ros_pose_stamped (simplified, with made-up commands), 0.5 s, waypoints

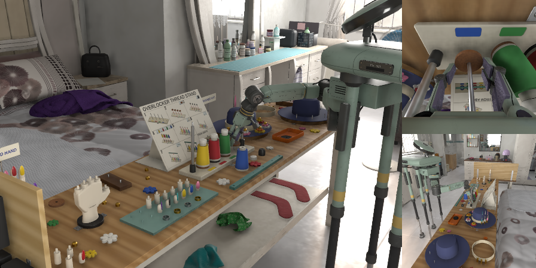R 718 134 70, 35 16 -92, -31 95 5, 56. Base. Camera -827 1458 786, 76 -56 -32, -59 -81 0
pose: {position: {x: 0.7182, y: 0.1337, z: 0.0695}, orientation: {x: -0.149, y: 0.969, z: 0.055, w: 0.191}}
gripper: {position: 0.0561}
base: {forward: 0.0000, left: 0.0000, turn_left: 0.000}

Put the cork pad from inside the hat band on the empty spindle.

pose: {position: {x: 0.7173, y: 0.1331, z: 0.0436}, orientation: {x: -0.149, y: 0.968, z: 0.056, w: 0.192}}
gripper: {position: 0.0529}
base: {forward: -0.0002, left: 0.0001, turn_left: 0.000}
